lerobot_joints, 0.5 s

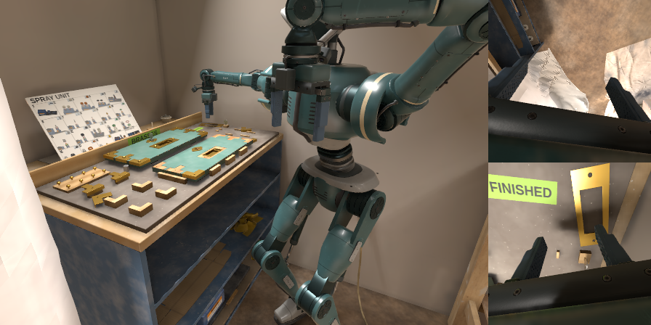R joints 96 118 -90 64 -95 94 -13, 75 -766 88, 0 1 -100, -67 -75 0, 68. L joints -22 138 43 106 -45 88 -138, 385 238 301, 0 0 -100, 0 100 0, 110. Torso joints 377. Base. Camera 779 650 461, -51 -77 -39, -84 55 -1
{"right_j1.pos": 96.4, "right_j2.pos": 118.4, "right_j3.pos": -89.8, "right_j4.pos": 63.6, "right_j5.pos": -95.3, "right_j6.pos": 94.5, "right_j7.pos": -13.3, "right_grip.pos": 62, "left_j1.pos": -21.7, "left_j2.pos": 137.6, "left_j3.pos": 42.6, "left_j4.pos": 106.0, "left_j5.pos": -45.4, "left_j6.pos": 87.5, "left_j7.pos": -138.1, "left_grip.pos": 100, "t1.pos": 377.2, "forward.pos": 0.0, "left.pos": 0.0, "turn_left.pos": 0.0}

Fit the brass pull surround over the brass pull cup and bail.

{"right_j1.pos": 97.0, "right_j2.pos": 113.2, "right_j3.pos": -94.3, "right_j4.pos": 48.3, "right_j5.pos": -93.9, "right_j6.pos": 89.7, "right_j7.pos": -19.9, "right_grip.pos": 62, "left_j1.pos": -21.7, "left_j2.pos": 137.6, "left_j3.pos": 42.7, "left_j4.pos": 106.0, "left_j5.pos": -45.4, "left_j6.pos": 87.5, "left_j7.pos": -138.1, "left_grip.pos": 100, "t1.pos": 377.1, "forward.pos": 0.0, "left.pos": 0.0, "turn_left.pos": 0.0}
